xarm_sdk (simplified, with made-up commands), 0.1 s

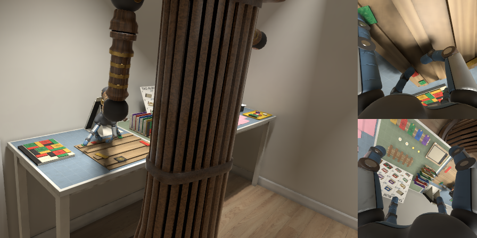R 534 -402 1246, 0 0 -100, 0 100 0, 195, tips 0 -110 179, 109 0 179, 0 109 179, -109 0 179. L 501 155 828, -4 8 -100, -88 -48 0, 29, tips 0 24 163, 143 0 160, 0 -24 163, -146 0 157. Base. Camera -937 681 1470, 77 -56 -29, -56 -82 11
right.set_servo_cartesian([534.0, -401.7, 1246.3, 179.9, -0.1, 180.0])
right.set_gripper_position(850)
right.move_thumb(0.0, -109.6, 178.9)
right.move_index(109.4, 0.0, 179.0)
right.move_middle(0.0, 109.4, 179.0)
right.move_ring(-109.4, 0.0, 179.0)
left.set_servo_cartesian([501.1, 155.4, 827.7, -179.9, 5.3, -61.4])
left.set_gripper_position(125)
left.move_thumb(0.0, 24.3, 163.0)
left.move_index(143.0, 0.0, 160.1)
left.move_middle(-0.2, -24.1, 162.8)
left.move_ring(-146.3, 0.0, 157.1)
base.move(0.0, 0.0, 0.0)

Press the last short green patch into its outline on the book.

right.set_servo_cartesian([534.2, -401.9, 1246.3, 180.0, -0.1, 180.0])
left.set_servo_cartesian([497.8, 170.1, 826.2, -180.1, 6.1, -61.4])
left.set_gripper_position(124)
left.move_thumb(0.0, 23.9, 163.0)
left.move_index(149.0, 0.0, 152.1)
left.move_middle(-0.2, -23.7, 163.0)
left.move_ring(-146.4, 0.0, 157.0)
base.move(0.1, -0.1, 0.0)
